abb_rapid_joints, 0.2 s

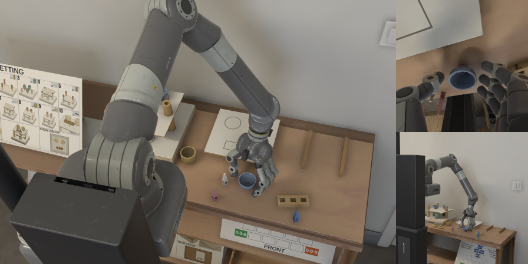R joints -3 73 -36 106 48 50 26, 407 -197 52, -25 11 -96, -38 -92 0, 72, tips 0 -49 176, 30 46 178, 0 46 178, -30 46 178. Torso joints 933. Camera -404 -336 1302, 60 21 -77, 25 -97 -7
MoveAbsJ [-3.1,72.9,-35.6,106.1,48.0,49.6,26.4], vmax, fine, tool0;
g_MoveTo 71.9;
Set_thumb [0.0,-48.8,175.7];
Set_index [30.3,46.2,177.9];
Set_middle [0.0,46.4,178.2];
Set_ring [-30.3,46.4,178.2];
Set_torso [932.5];

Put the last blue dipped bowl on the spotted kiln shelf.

MoveAbsJ [-3.1,72.9,-35.6,106.2,48.1,49.5,26.3], vmax, fine, tool0;
g_MoveTo 62.0;
Set_thumb [0.0,-40.8,175.7];
Set_index [30.3,38.2,177.9];
Set_middle [0.0,38.4,178.2];
Set_ring [-30.3,38.4,178.2];
